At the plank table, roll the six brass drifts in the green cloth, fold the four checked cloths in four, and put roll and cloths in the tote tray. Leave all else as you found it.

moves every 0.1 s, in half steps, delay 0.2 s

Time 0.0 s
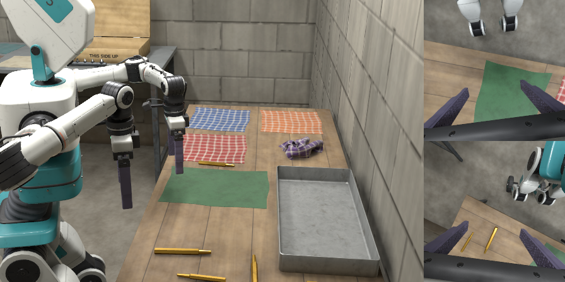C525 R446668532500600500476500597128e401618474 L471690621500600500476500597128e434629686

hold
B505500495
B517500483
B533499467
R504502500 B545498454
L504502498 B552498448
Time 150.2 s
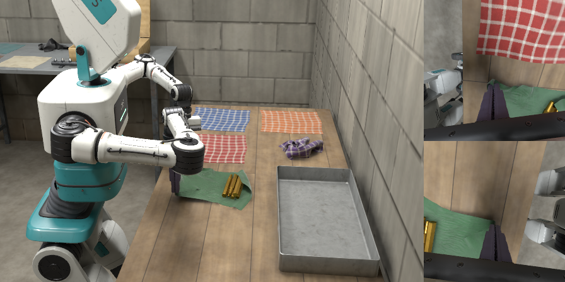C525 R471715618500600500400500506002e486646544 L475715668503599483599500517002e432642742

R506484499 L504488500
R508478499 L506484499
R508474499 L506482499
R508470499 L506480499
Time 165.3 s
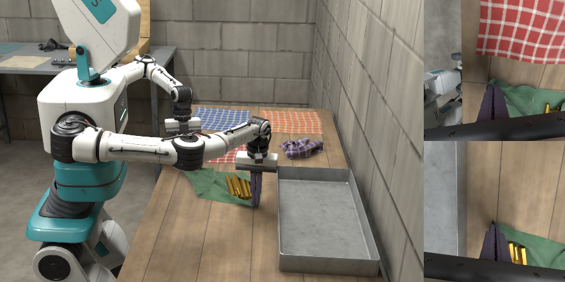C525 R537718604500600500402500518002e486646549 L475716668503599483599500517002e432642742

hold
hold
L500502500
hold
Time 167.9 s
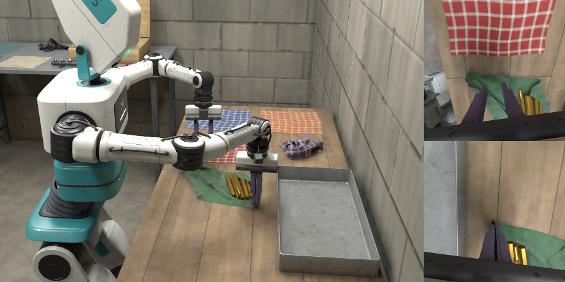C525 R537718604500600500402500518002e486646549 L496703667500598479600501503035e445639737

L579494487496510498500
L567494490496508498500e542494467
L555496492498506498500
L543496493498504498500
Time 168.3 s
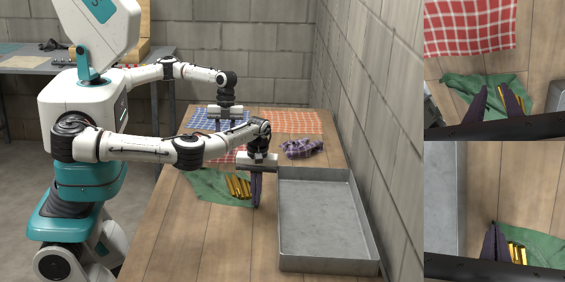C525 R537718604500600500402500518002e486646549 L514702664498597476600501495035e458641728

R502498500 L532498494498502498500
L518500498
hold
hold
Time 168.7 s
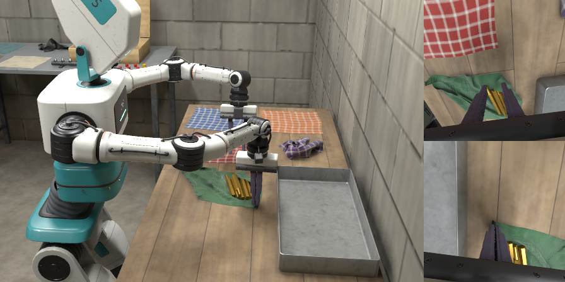C525 R537718604500600500402500518002e486646549 L524701662497596474600501491035e464640722

hold
L499514492506500499504
L498530486512500499500
L500534482514502498500
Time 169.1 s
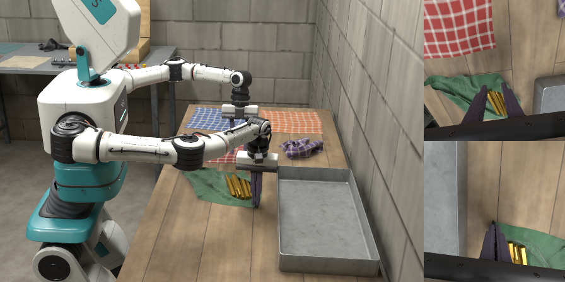C525 R537718604500600500402500518002e486646549 L525701662498597474600500491035e464640722

L500532484512500499500
L499530488510500499500
L499528490506500499500
L501526492504500500500
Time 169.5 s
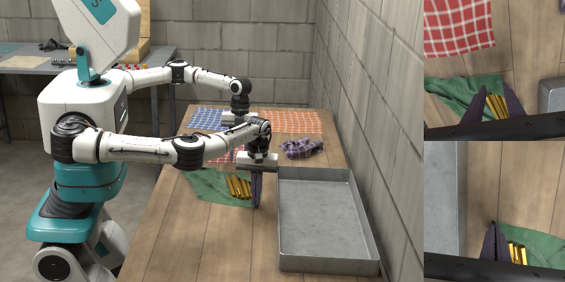C525 R537718604500600500402500518002e486646549 L525708659498599483600500491039e468641718

L499524494
L500522496
L500520496
L500518496
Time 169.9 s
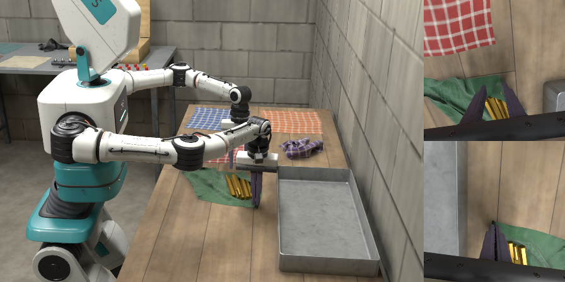C525 R537718604500600500402500518002e486646549 L525713657499599487600500491039e469643716

L500516496
L500514496
L500512496
hold
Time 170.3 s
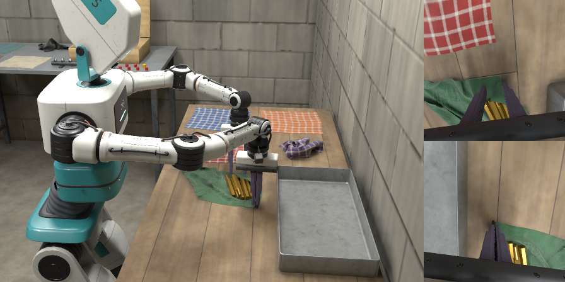C525 R537718604500600500402500518002e486646549 L524718656499599486600500491039e469645715

L500502500
hold
hold
hold
hold
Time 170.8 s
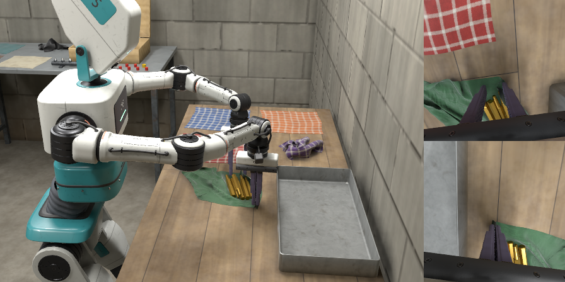C525 R537718604500600500402500518002e486646549 L524719656499599486600500491039e469646715

hold
hold
L502500500500500500497
L502500500500500500496
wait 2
L498500500500500500497
hold
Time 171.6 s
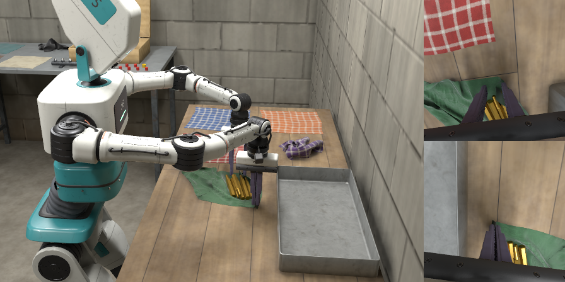C525 R537718604500600500402500518002e486646549 L525719656499599486600500491035e470646715

L500500500500500500497
hold
L500500500500500500497
hold
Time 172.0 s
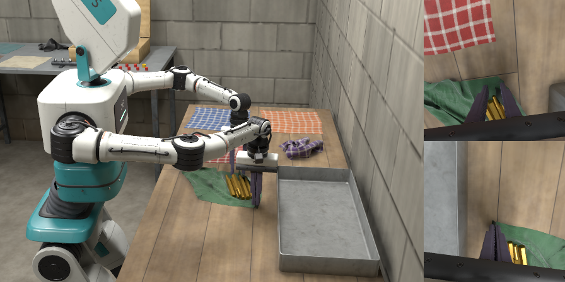C525 R537718604500600500402500518002e486646549 L524719656499599486600500491029e469646715

L500500500500500500497
hold
L500500498500500500497
hold
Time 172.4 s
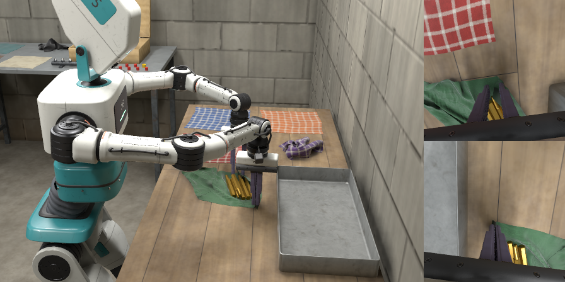C525 R537718604500600500402500518002e486646549 L525719656499599486600500491023e469646715

L498500500500500500497
hold
L500500500500500500497
hold
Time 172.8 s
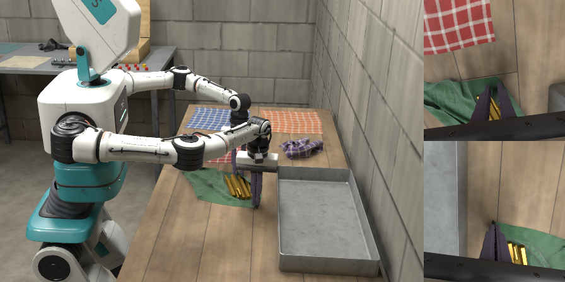C525 R537718604500600500402500518002e486646549 L525719656499599486600500491017e469646715

L500500500500500500497
hold
L500500500500500500497
hold
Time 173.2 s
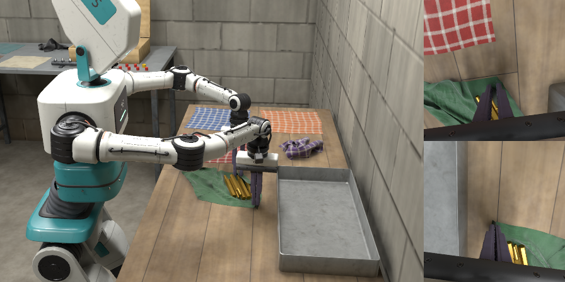C525 R537718604500600500402500518002e486646549 L525719656499599486600500491012e469646715

hold
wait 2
L498500500500500502496
L498500500500500502508
L500500500500502500500
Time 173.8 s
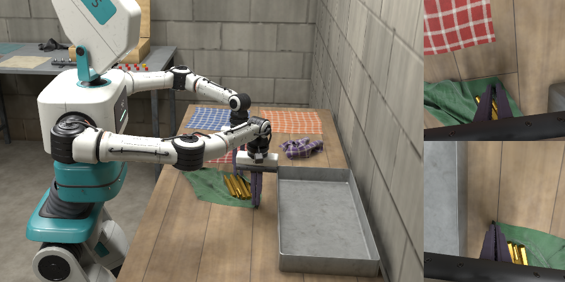C525 R537718604500600500402500518002e486646549 L525719656499599486600499491010e469646715

hold
hold
hold
hold
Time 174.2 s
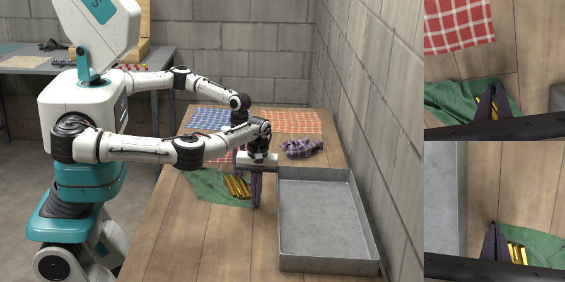C525 R537718604500600500402500518002e486646549 L525719656499599486600500491010e469646715

L500500500500500500504
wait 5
L500494500
L502488502e504488498
L504484502
L504484502
L504484502
L504482502
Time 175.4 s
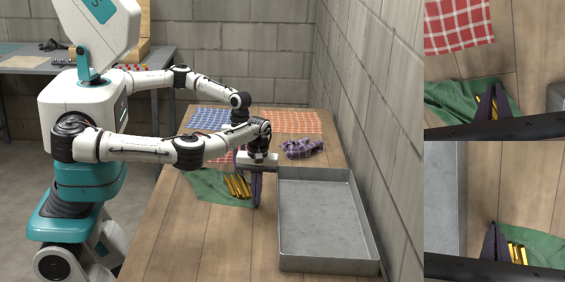C525 R537718604500600500402500518002e486646549 L525717656499599486600500491010e470644715

L502484502
L502486502
L502492502
hold
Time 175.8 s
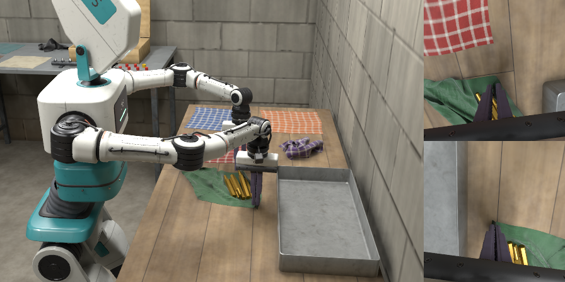C525 R537718604500600500402500518002e486646549 L526714657499599486600500490010e470643715

hold
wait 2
R500500500500498500500 L508500501
R502500500 L514498500
R502500500500498500500 L518498500502500500500
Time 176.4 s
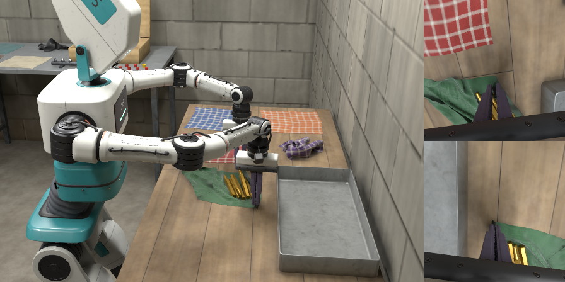C525 R537718604500600500402500518002e486646549 L526713657499599486600500491009e470643715

R502498500500498500500 L518500500504500500497
R502500498500496500500 L516502500
L510502501
L504500500500500500504
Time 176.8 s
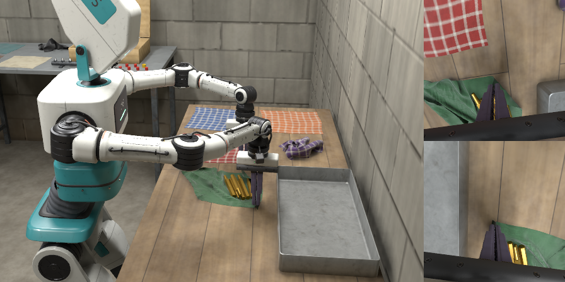C525 R537718604500600500401500516002e486646549 L530713657499599487600500490004e472643712

R500498500 L500498500500500500490
hold
R500500500 L502498498502504500540
L503492494504516500540
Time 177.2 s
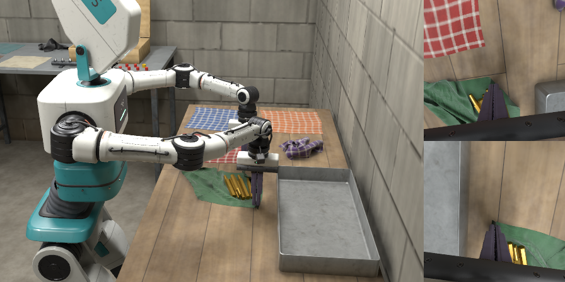C525 R537718604500600500401500515002e486646549 L531713657499599488600500490000e473643711

L507484491506524497540
L507480493508528497540
L507480491508528497540
L507482491508528497534
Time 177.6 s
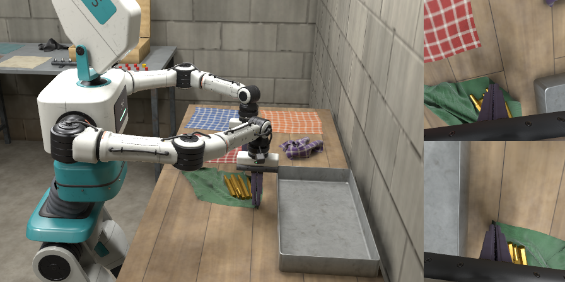C525 R537718604500600500401500515002e486646549 L532711656498600491598500480005e474642709

L507482491508528497500
L507482493508528497500
L505486493508524497500
L504492496
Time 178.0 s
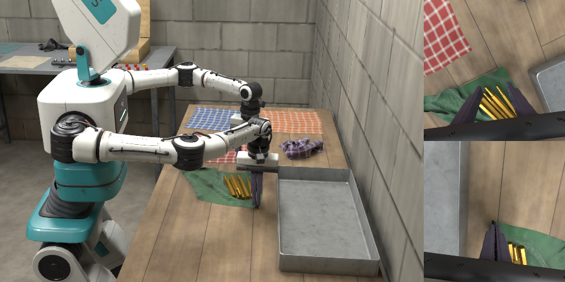C525 R537718604500600500401500515002e486646549 L533707654499600497591499459060e477639705

hold
hold
hold
hold
hold
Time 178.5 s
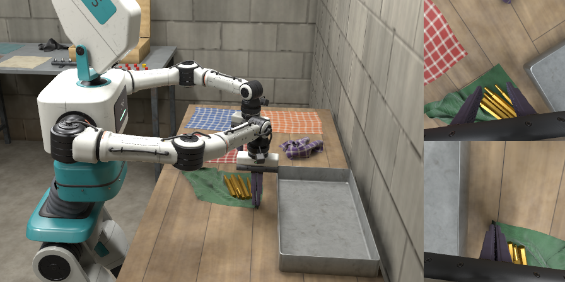C525 R537718604500600500401500515002e486646549 L534705653500600500586500450060e478638703

L502500500
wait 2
L507510505500488500475
L514518513500474500500
L518522516500466500500
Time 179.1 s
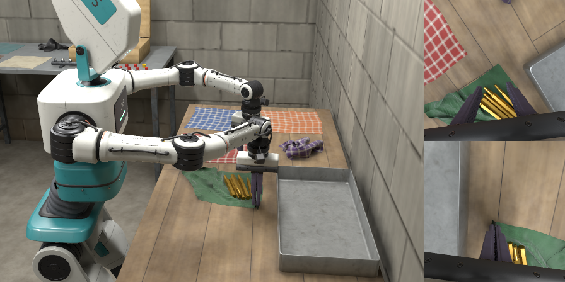C525 R537718604500600500401500515002e486646549 L535705653500600500587500451060e478638703

L518524514500466500500e502504496
L518524514500466500500
L518520514500468500500
L511514509500480500500
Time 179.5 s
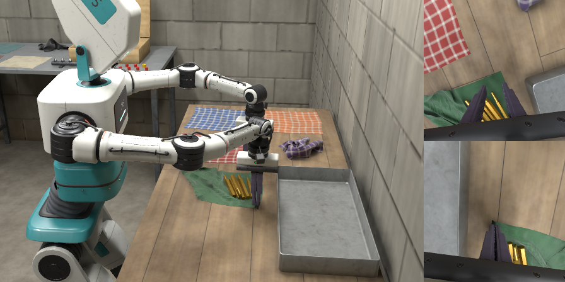C525 R537718604500600500401500515002e486646549 L538710657500600500597500474035e478640702

hold
hold
hold
L500514500
L500530500
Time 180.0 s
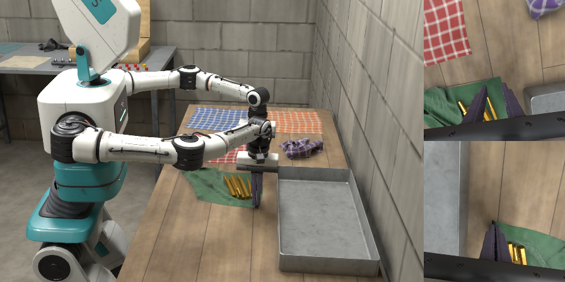C525 R537718604500600500401500515002e486646549 L540712658500600500599500486035e479641701

L500536498
L500530498
L500522500
L500518502
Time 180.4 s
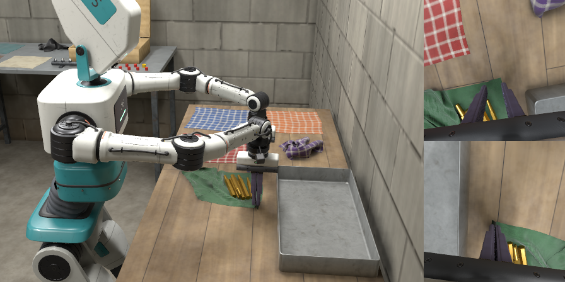C525 R537718604500600500401500515002e486646549 L540717658500600500599500486035e479644700

hold
hold
hold
L500504500500500500497
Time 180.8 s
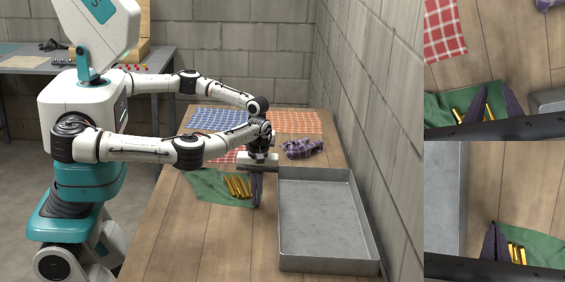C525 R537718604500600500401500515002e486646549 L540721658500600500599500486035e479645700

L502504500
hold
L504504500500500500508
L504504502500500500497
hold
L502504500
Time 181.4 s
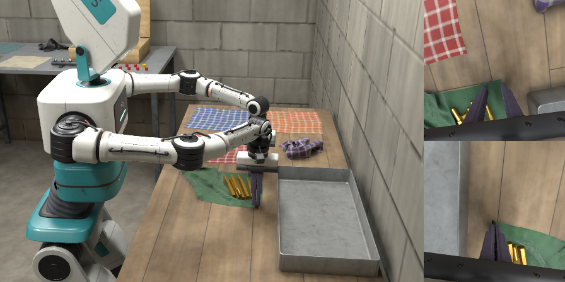C525 R537718604500600500401500515002e486646549 L541721658500600500599500486032e479645700

L502504500500500500508
L504504500500500500497
hold
hold
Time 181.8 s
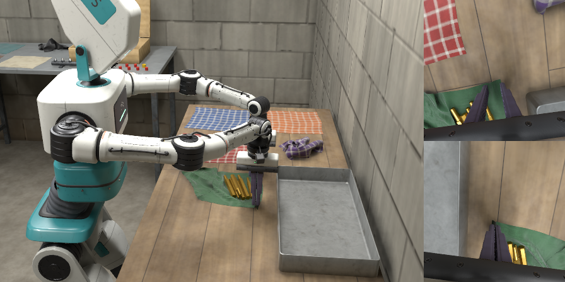C525 R537718604500600500401500515002e486646549 L541721658500600500599500486030e479645699

hold
L500504500500500500497
hold
L500504500500500500497
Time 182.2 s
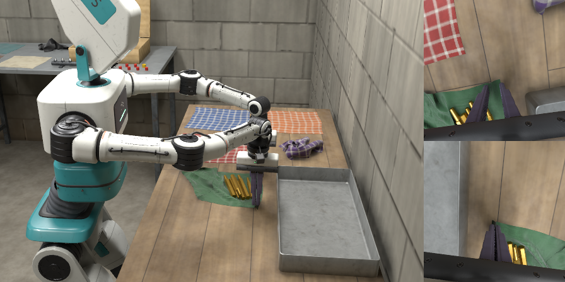C525 R537718604500600500401500515002e486646549 L542721658500600500599500486024e479645699

hold
L500504500500500500497
L500504500500500500494
L500502500500500500494
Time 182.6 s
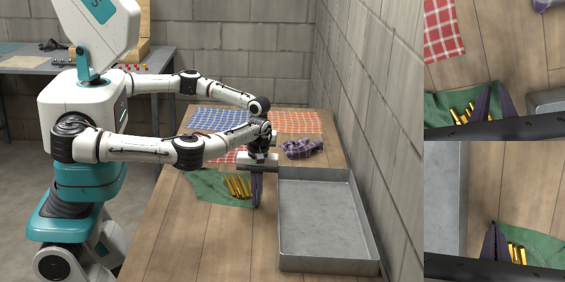C525 R537718604500600500401500515002e486646549 L542721658500600500599500486018e479645699

L500502500500502500495
L500502500500502500496
hold
L500502502500500500497
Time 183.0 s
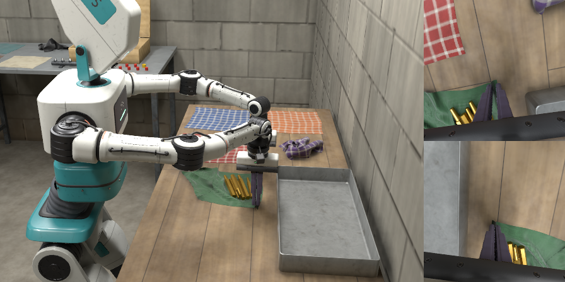C525 R537718604500600500401500515002e486646549 L542721658500600500599500485006e479645699

hold
hold
R506500499 L508500499500498500500
R512500499500498500500 L516500498500498500497
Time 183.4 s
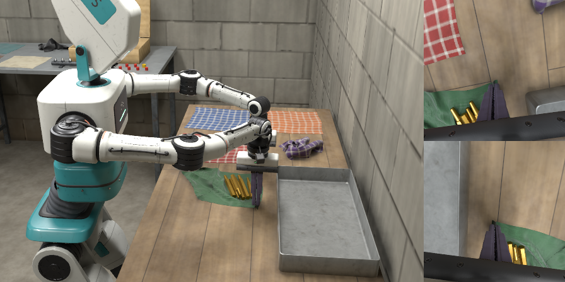C525 R537718604500600500401500515002e486646549 L542721658500600500599500485002e479645699

R516502498 L518498498500498500500
R516502498500498500500 L518498500
R516500498500496498500 L520496498500498500504
R516500498 L520496498500496500500
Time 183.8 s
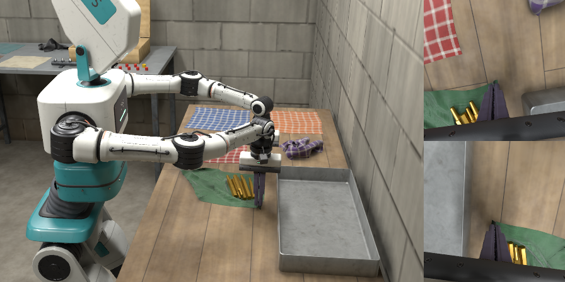C525 R540718604500600501401500514002e486646551 L544720657500600500599500487002e480646696

R516500498500498500500 L520498498
R516502500500498500500 L520498500502498498500
R516502500498498498500 L518498498502496498500
R514500498498498498500 L518498498
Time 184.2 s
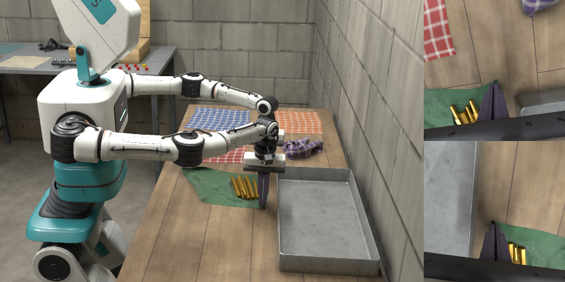C525 R543718604500600501401499512002e486646555 L548720657499600500599501488002e482645692

R514500498500496500500 L518498498500498500500
R512500499 L516498500
R508500499 L510498499
hold
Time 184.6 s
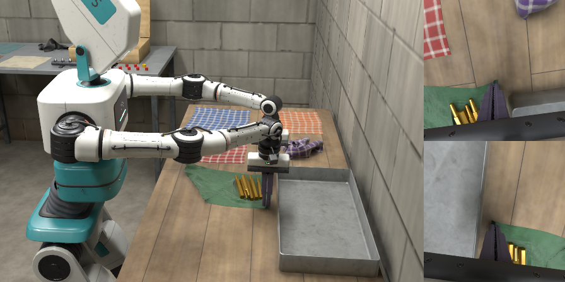C525 R546719604500600500400500509002e485646560 L552719656499600500600501490002e484645686

R502500500
hold
L500500502
R500496500500500496500 L498494502500498496500
R498490500499500494500 L498488500499498494500
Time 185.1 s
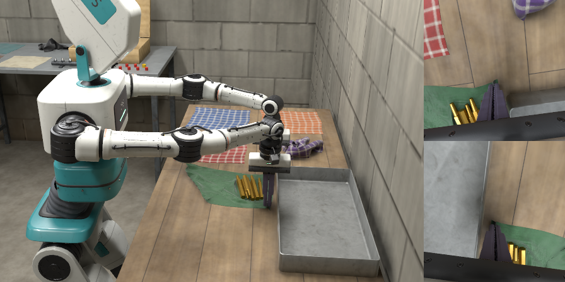C525 R546719604500600500400500509002e485646561 L553719656500600500600500490002e484645685

R498486500499500494500 L496486500499500494500
R498486500499500492500 L494486499499500492500e494484531
R496486500499500492500 L494486501499500492500e492484531
R496486498499500492500 L492484501499500492500
